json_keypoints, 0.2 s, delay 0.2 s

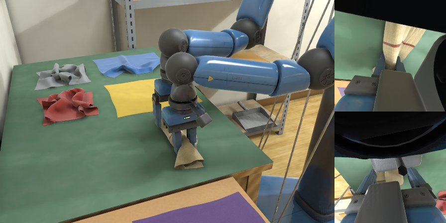R 522 -41 842, 0 0 -100, 100 -2 0, 84. L 536 68 818, -4 0 -100, -100 3 4, 28. Base. Camera 808 668 1312, -30 -81 -50, -93 36 -2
{"right": {"points": [521.9, -41.0, 962.3, 469.5, -40.2, 842.5, 573.7, -42.5, 842.2]}, "left": {"points": [540.9, 68.5, 937.9, 512.1, 69.2, 819.0, 559.7, 67.7, 817.0]}, "base": [0.0, 0.0, 0.000]}

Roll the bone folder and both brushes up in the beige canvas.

{"right": {"points": [522.7, -41.4, 936.4, 470.7, -40.4, 816.3, 574.9, -42.7, 816.4]}, "left": {"points": [540.7, 68.2, 936.7, 514.9, 68.9, 817.7, 556.6, 67.7, 816.0]}, "base": [0.1, 0.0, 0.000]}
